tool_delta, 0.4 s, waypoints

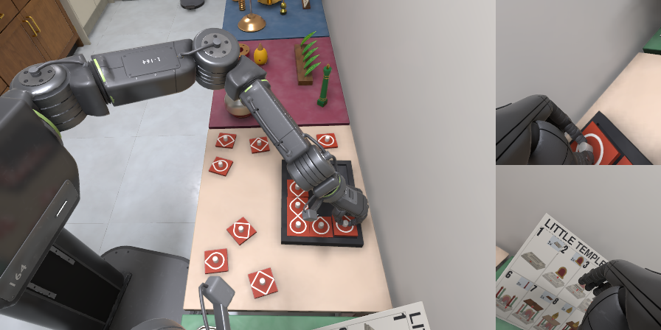R 25 426 -5, 0 100 0, 98 0 -22, 81, tips 13 -10 103, 18 89 104, 3 90 105, -11 90 102, -24 88 86. L 179 661 317, 0 100 0, -98 0 19, 2, tips 13 -28 104, 13 -48 105, 6 -37 53, -9 -36 47, -18 -35 43. Base. Camera 703, -6 80 60, 100 7 0

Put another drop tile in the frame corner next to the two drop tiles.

R500500500 L501500505501501502498t501491497i501509497m500500500r500500500l500500500 B500500500
